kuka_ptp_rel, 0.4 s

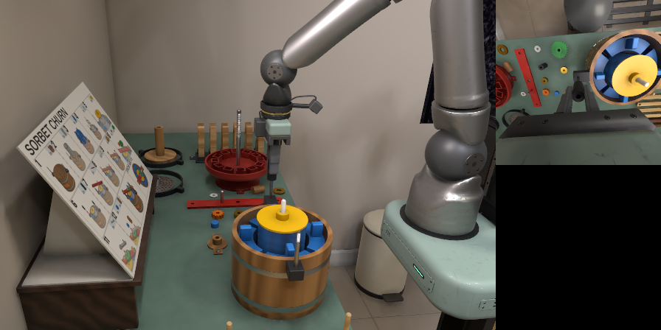R joints -8 9 -29 125 6 47 -25, 402 -122 233, 0 0 -100, 0 100 0, 21. Torso joints 534. Base. Camera 596 734 632, -14 -90 -41, -99 14 3

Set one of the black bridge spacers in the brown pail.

PTP_REL {A1 1.31, A2 3.35, A3 0.91, A4 1.96, A5 2.67, A6 -4.85, A7 -2.51}
GRIP(0.0)
